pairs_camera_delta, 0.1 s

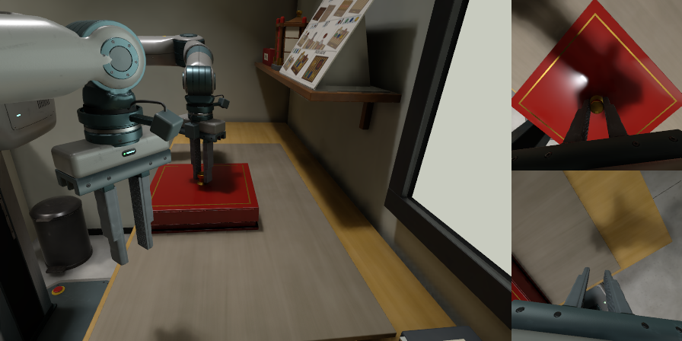R -180 111 422, -4 92 40, -55 31 -77, 31. L -150 15 817, -4 91 41, 86 24 -45, 27. Base. Camera 1247, 4 -92 -40

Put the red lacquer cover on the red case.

L: position x=+0 y=+5 z=+2 grip=-9 | base forward=+0 left=+0 turn_left=+0.0
